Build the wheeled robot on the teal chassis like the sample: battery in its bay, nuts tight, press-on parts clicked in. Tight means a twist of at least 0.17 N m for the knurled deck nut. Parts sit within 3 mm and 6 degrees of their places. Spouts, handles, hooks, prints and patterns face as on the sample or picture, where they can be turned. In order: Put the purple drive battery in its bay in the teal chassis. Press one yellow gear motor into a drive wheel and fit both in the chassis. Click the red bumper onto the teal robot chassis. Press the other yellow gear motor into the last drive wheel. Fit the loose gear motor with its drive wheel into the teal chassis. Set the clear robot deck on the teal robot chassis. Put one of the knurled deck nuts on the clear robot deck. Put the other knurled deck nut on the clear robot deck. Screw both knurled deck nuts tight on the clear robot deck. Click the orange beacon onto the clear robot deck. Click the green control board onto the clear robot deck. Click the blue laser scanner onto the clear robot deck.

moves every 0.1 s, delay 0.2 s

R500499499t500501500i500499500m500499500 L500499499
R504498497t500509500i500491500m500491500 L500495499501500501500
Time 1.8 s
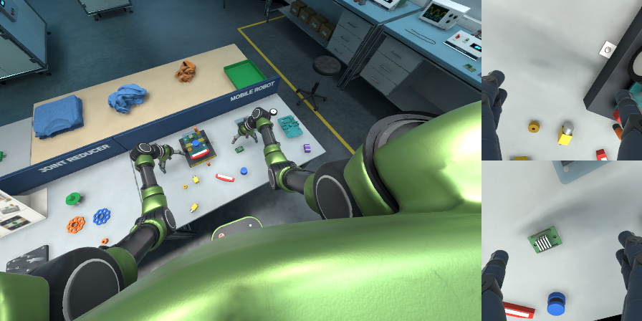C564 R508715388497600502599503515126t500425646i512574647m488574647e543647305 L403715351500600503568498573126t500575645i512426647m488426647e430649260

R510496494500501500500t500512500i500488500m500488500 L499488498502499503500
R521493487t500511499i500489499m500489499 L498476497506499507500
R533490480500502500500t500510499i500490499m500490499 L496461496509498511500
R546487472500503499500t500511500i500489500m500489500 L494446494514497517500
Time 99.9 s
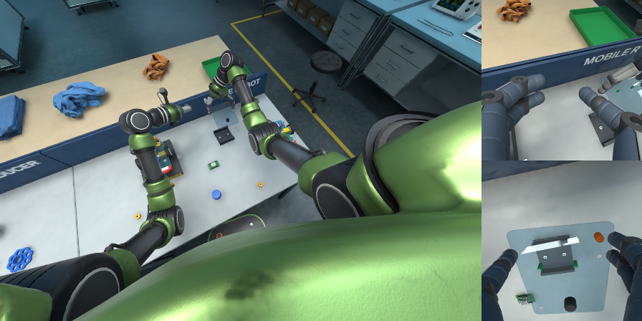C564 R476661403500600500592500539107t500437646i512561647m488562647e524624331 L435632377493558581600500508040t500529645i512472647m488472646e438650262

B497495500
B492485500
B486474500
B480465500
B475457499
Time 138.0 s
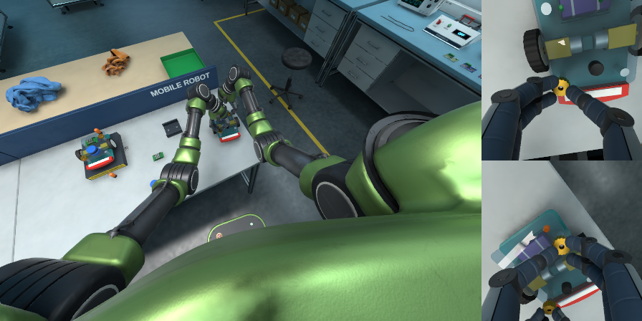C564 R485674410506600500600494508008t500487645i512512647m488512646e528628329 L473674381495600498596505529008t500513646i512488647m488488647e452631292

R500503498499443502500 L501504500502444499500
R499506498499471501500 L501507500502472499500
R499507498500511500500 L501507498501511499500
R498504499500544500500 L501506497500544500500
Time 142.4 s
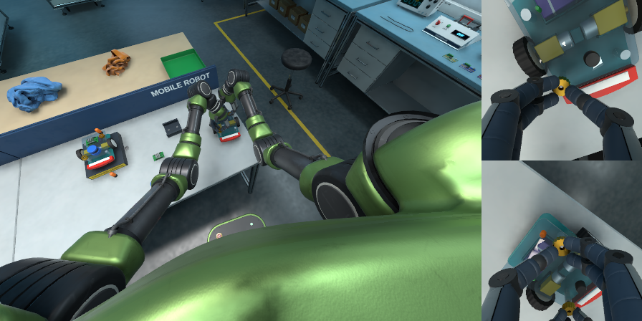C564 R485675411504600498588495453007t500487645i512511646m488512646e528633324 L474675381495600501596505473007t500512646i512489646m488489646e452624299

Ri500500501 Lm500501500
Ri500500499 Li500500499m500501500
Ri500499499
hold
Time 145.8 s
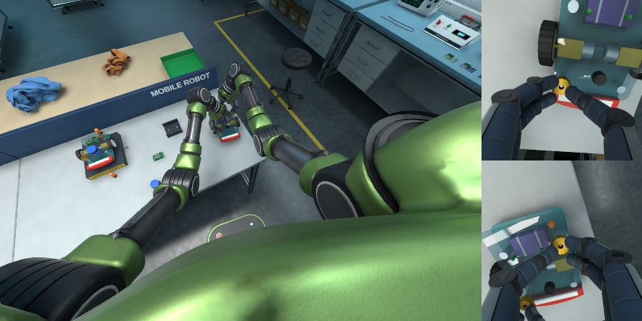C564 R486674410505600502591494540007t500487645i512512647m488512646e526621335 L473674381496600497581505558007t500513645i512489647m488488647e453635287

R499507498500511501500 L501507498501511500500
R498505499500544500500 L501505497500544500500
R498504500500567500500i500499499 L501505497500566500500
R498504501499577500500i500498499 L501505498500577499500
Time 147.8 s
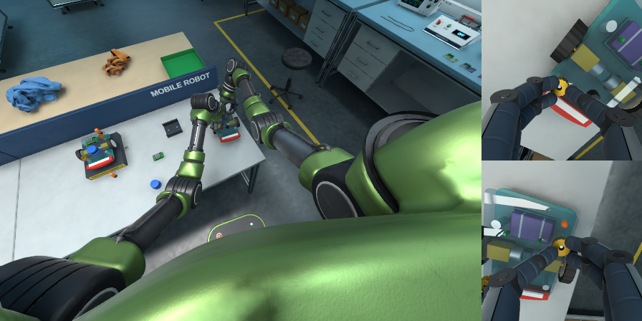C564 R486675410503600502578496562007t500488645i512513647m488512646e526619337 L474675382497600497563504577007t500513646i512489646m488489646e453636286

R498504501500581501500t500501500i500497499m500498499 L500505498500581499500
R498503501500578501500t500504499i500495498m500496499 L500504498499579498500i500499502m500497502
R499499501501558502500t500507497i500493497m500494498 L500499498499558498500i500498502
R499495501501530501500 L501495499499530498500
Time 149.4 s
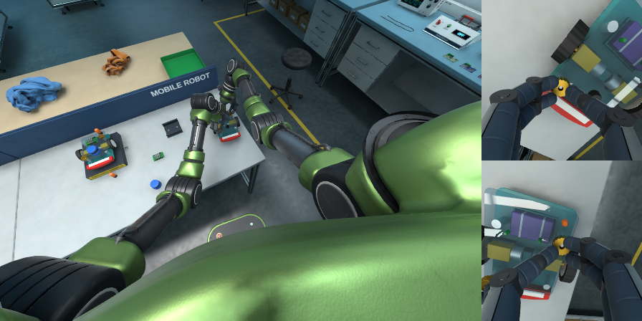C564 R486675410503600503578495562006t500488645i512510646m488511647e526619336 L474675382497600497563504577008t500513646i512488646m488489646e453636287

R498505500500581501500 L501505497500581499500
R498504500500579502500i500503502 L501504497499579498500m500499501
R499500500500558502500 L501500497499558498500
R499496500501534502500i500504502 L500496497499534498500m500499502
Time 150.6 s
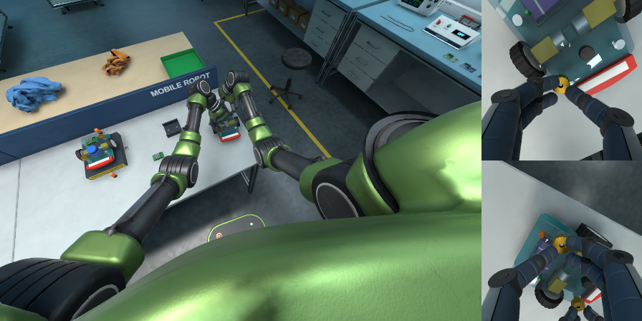C564 R485674410503600498586496449008t500487645i512513647m488511647e528633323 L474674381496600502595504469007t500513646i512489647m488489647e452624299

R499498499500476500500 L500499500499476500500
R500498499500452500500 L501499501499452499500
R501497499500433500500 L500499502500433499500
R501498499500424501500 L500499501500424499500
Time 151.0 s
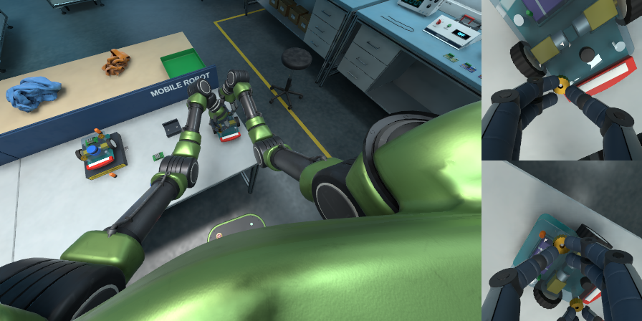C564 R485674410504600498592495460007t500488645i512512647m488511647e528632325 L474674381496600501598505480007t500513646i512489647m488489646e452626297

R500498498500420502500 L500499500501421499500
R500499498500423502500 L500499500501424499500
R500502497499444502500 L501503500501444499500
R499506497499472501500 L501507500501472499500
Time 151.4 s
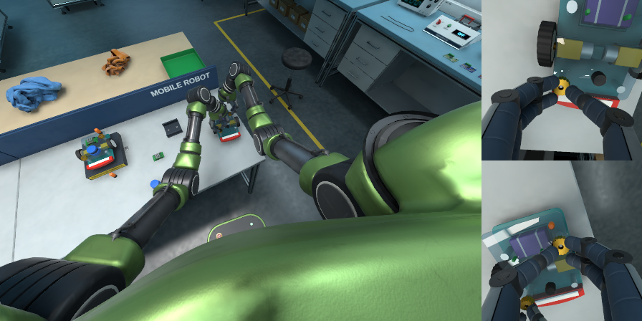C564 R486674410505600502592495540007t500488645i512512647m488511647e526620335 L474674382496600497581505558007t500513646i512489647m488489646e453635287

R499506498500511500500 L501507498501511500500
R498504499500544500500 L501505497500544500500
R498504499500566500500 L501505497500567500500
R498504500500577501500 L501504498500577499500i500499501
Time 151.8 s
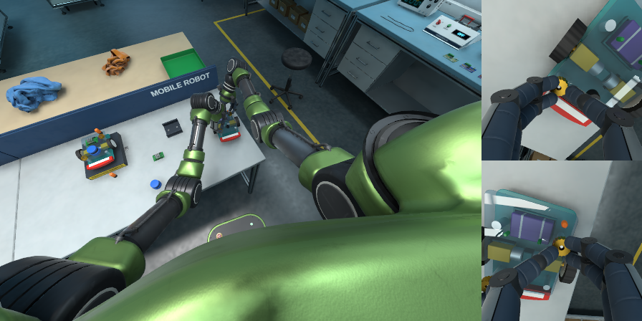C564 R485675411503600503578496562007t500488645i512511646m488512647e526618337 L474675382498600497564504577007t500513646i512489646m488489646e453636287

R498504500500581501500t500499500 L501504498500581498500m500498501
R498503501500578502500 L500503498500578498500m500497501
R498499500500558502500 L501499498499558498500m500497502
R498495500501530502500t500499501i500501502 L501495499499531498500t500500499i500497502m500496502
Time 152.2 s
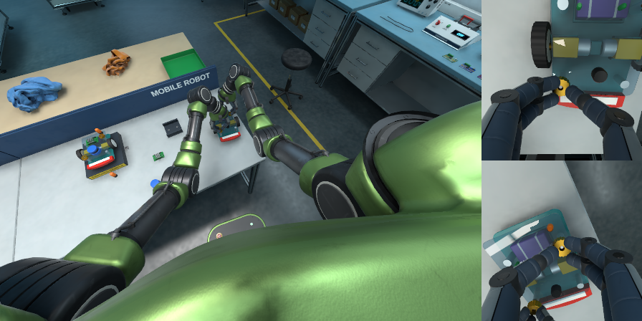C564 R485675412506600499599494487007t500488645i512511646m488512647e528630328 L474676382494600500600506508006t500513646i512490646m488490645e452627297

R498494499501491501500 L501494500499491498500
R499495497501457501500 L500495500500458499500
R500496497500435500500t500501500 L500496499500435499500i500499500m500500499
R501496496500424501500i500500499 L500497499501425499500i500501499m500501499
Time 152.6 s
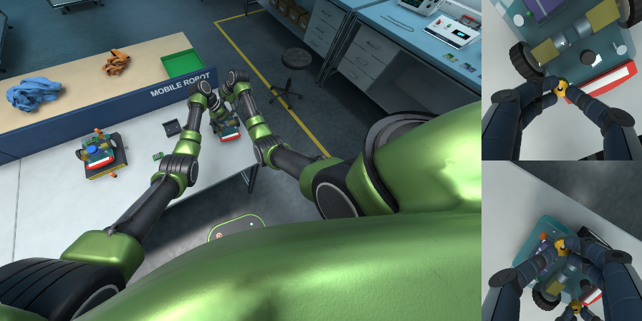C564 R485675411504600498592495461008t500486646i512512647m488512647e528631325 L474675382496600500598504481008t500513645i512488647m488487647e452626297

R501496497500421501500 L500498499501421499500
R501498498500423502500 L500500500501424499500m500501500
R500503498499444502500 L500503500501444499500t500500501
R499507498499472501500 L501507500501472499500
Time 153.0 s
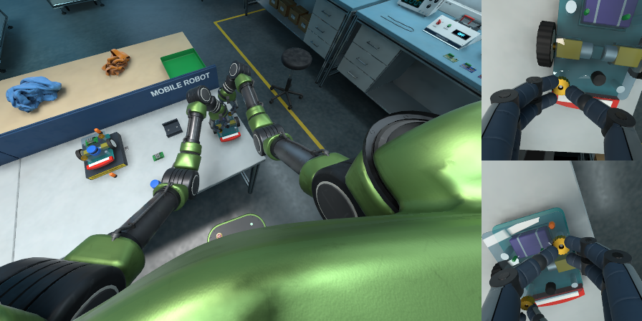C564 R486674410505600502592495540007t500487646i512512647m488512647e526620335 L474674382496600497581505558008t500513645i512488647m488488646e453635288

R498507498499511500500 L501507498501511500500
R498504499500544500500 L501505497500544500500
R498504500500566500500t500499500i500499500 L501505497500566500500
R499504500500577500500 L501504498500577499500i500500501m500498501
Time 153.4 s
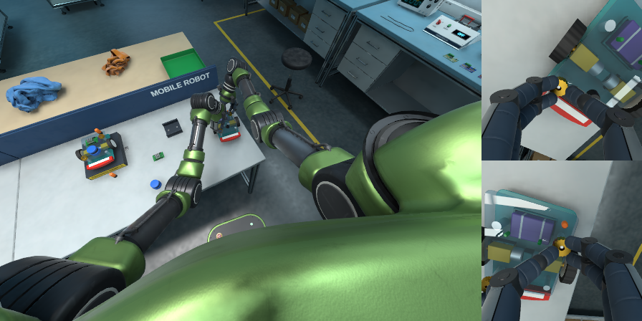C564 R485675411503600502578496562007t500489645i512513647m488512647e526618337 L474675382497600497564504577007t500513646i512488646m488489646e453636287

R499504501500581501500t500498501 L501504498500581498500
R498503501501578501500t500498501i500498499 L501503498499579498500m500497502
R498498501501558502500t500498501 L501499498499558498500t500499499m500496502
R498495500501530502500i500498499 L501495499499530498500i500498502
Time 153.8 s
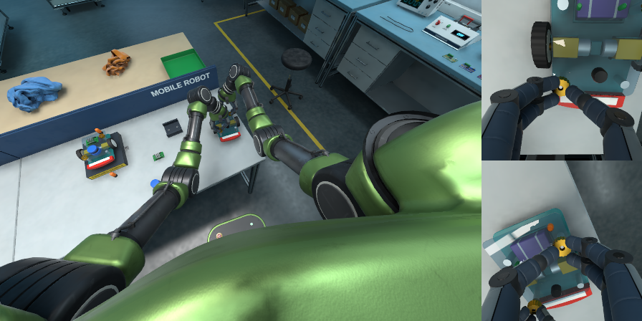C564 R485676411505600499600495498007t500488645i512513647m488512647e528628330 L474676383495600499598506518006t500513646i512489646m488491645e452630294

R499494499501491501500t500497501i500497499 L501495500500491498500m500495502
R499494498501458500500t500498501 L500495500500458499500
R500494497501435500500 L500496499500435499500m500499500
R500496496500424501500t500501500i500499500 L500497498500424499500i500500499m500502499
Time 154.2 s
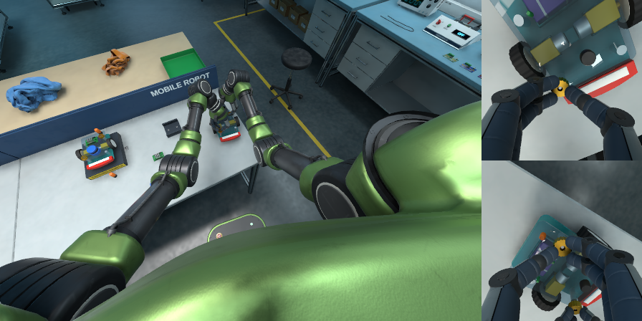C564 R485675410504600498592496461009t500486646i512512647m488512647e528631325 L474675382495600500598505481008t500512645i512488647m488487647e452626297

R501497497500420501500i500501500 L500498499501421499500i500501499
R501499498499423501500 L500499500501424499500
R500503498499444502500 L500503500501444499500t500501501
R499506497499472502500 L501507500501472499500
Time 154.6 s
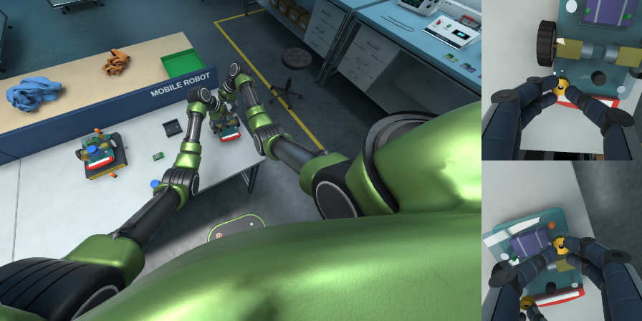C564 R486674410505600502592495540007t500487646i512511646m488512647e526620336 L474674382496600497581505558007t500512645i512488647m488488647e453635288

R498507498500511501500 L501508498501511499500
R498504498500544500500 L501505497501544500500
R498504499500567500500 L501505497500567500500
R498504500499577500500 L501505498500577500500
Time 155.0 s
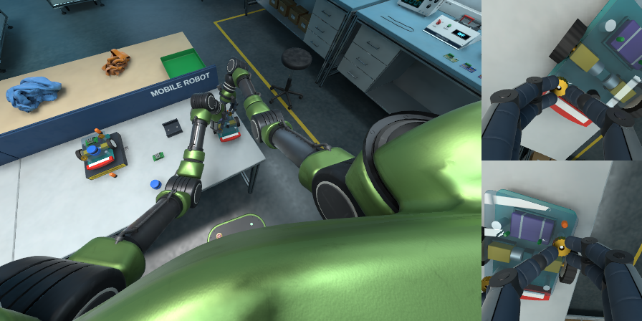C564 R485675411503600503578496562007t500488645i512513646m488512647e526618337 L474675382498600497564504577008t500513646i512488646m488489646e453636287

R499504500500581501500i500498500 L501504498499581499500m500498501
R499503501500578501500 L501503498499578498500i500499501
R498499501501558502500 L501499498499558497500m500497502
R498495500501530502500 L501495499499531497500t500499499i500498502m500496502
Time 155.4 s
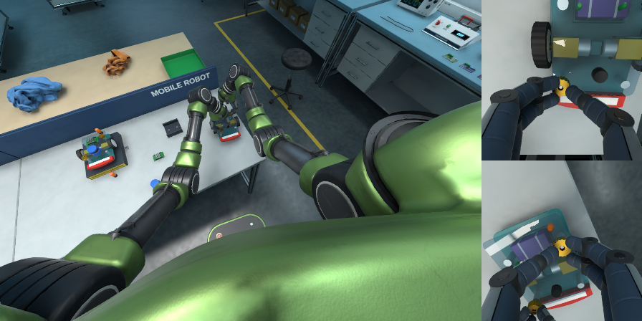C564 R485676412505600499599495487007t500488645i512513647m488512647e528630328 L474676382494600500600506508006t500513646i512489646m488491645e452627297

R499494499501491501500t500499501i500497500 L501495500500491498500m500496502
R500494498500457500500 L500495500500458499500
R500495497500435500500i500497499 L500496499500435499500m500499500
R500497496500424501500i500499499 L500497498500424499500i500501499m500501499
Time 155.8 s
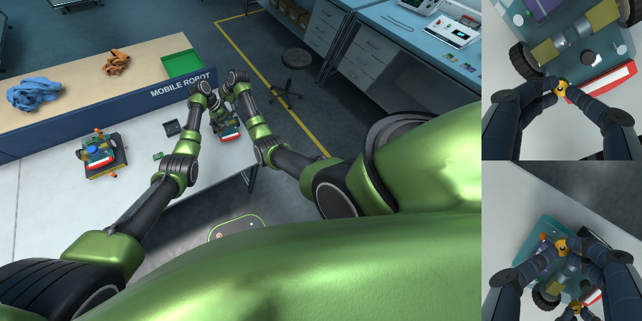C564 R485675410504600498592496461008t500487646i512513647m488512647e528631325 L474675382496600500598504481008t500512645i512488647m488487647e452626297

R500497497500421501500i500501500 L500498499501421499500
R501498498500423502500t500501499 L500499500501424499500
R500502498499444502500i500501500 L501503500501444499500
R499507497499472502500 L501507500501472499500
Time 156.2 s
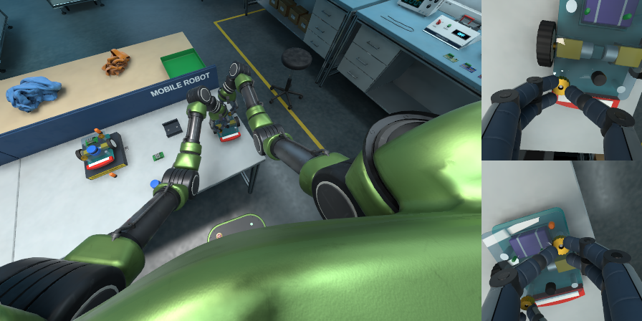C564 R486674410505600502592495540007t500487646i512511647m488512647e526620336 L474674382496600497581505558007t500512645i512488647m488488647e453635288

R499507498500511501500 L501508498501511500500
R498505498500544500500 L500505497500544500500
R498504499500566500500 L500505497500567500500
R498504499499577500500i500501501 L501505498500577499500m500499501
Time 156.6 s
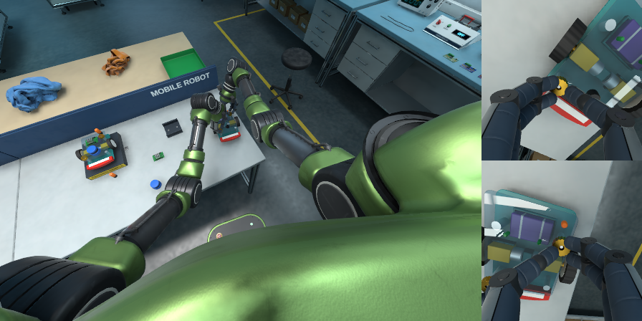C564 R485675411503600503578496562006t500488645i512511646m488512647e526618337 L474676382497600497564504577007t500512645i512488646m488489646e453636287

R498504500499581501500t500499501 L501504498500581498500
R498503500500578502500 L501503498500578498500t500500501i500498502m500497502
R498499500501558502500i500502502 L501499499499558497500
R498495500501534502500 L501495499499535498500
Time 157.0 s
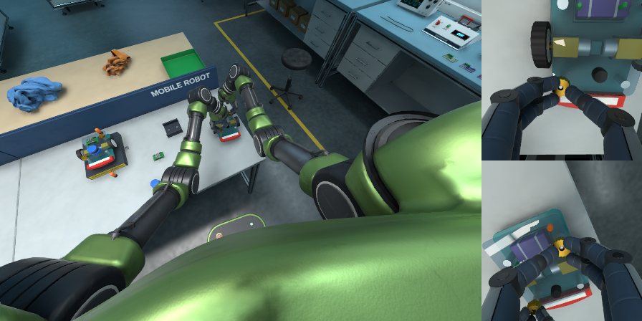C564 R485676412505600499599495487006t500488645i512510646m488512647e528630328 L474676382494600500600506508005t500513645i512490645m488490645e452627297

Rt500498501i500503502 L501495499i500497502m500496502
R499495499t500499500
Li500499500m500499500
Ri500500499 Li500501499m500501499
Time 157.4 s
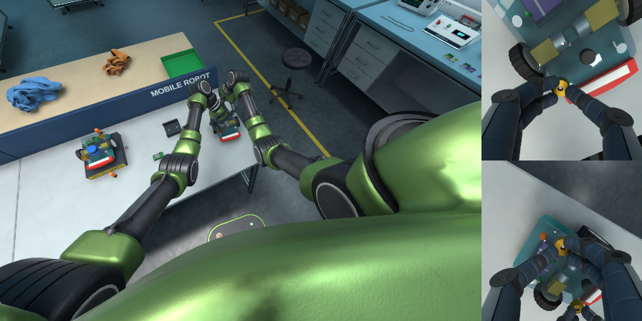C564 R485675411503600498587496450008t500487646i512512647m488512647e528633323 L474675381496600501595504469008t500513646i512488647m488488647e452623300

Rt500501500i500499499
hold
R500499499500496500500 L499499499500496499500
R500499499500476499500 L499498500500475500500
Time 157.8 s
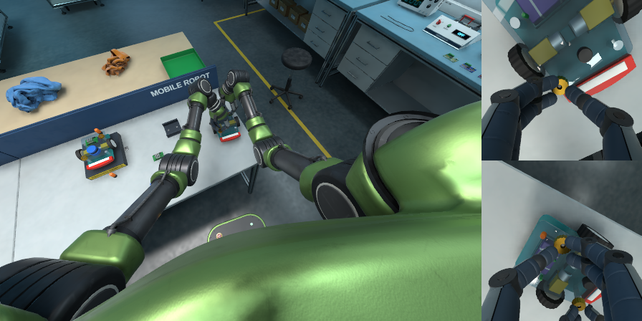C564 R485674411503600498586497449008t500487646i512512647m488512647e528633323 L474674381496600501594504467007t500513646i512488647m488488647e452623300

R501498498500452499500 L499498500501451500500
R501498498500433499500 L499498500501432500500
R501498497500424500500 L500498500501423500500
R500498497500420501500 L500498500501420499500
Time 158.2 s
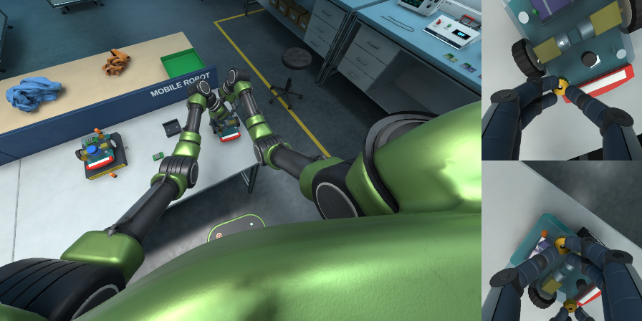C564 R485674410505600499597495477007t500488646i512512647m488512647e528629327 L474674382495600500600505498007t500513646i512488647m488488646e452628295

R500499498500423502500 L500499500501424499500
R500503498499444502500 L500503500502444499500
R499506497499472502500 L501507499502472499500
R499507498499511501500 L501508498501511499500
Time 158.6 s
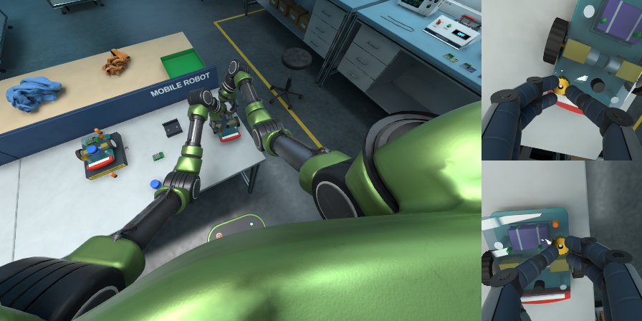C564 R486674411504600503582495557007t500488646i512512647m488512647e525617337 L474674382497600496568505573007t500513646i512488647m488488646e454636286

R499504499500544500500 L501505497500544500500
R498504500500567499500t500499500 L501504497500566500500
R498504500500577500500 L501503498500577499500m500499501
R498504501500581501500 L500503499500581499500t500500499
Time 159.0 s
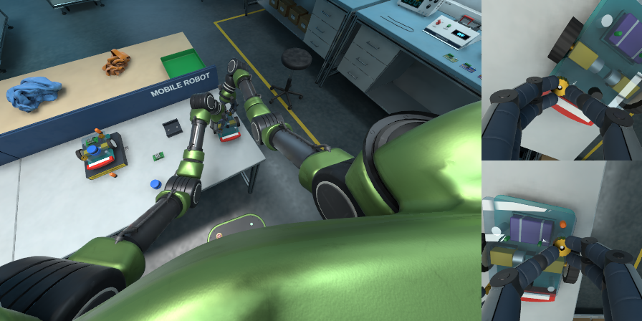C564 R485675411504600502587495548007t500488645i512512647m488512647e527622335 L474676382496600498575504566007t500513646i512489646m488489646e453635289

R498502501501578501500t500498501 L500502499499579498500
R498498501501558502500i500498499 L501498499499558498500i500499501m500498501
R498494501501530501500 L501494499499530497500i500498502m500497502
R499493500501490501500 L501493499500491498500
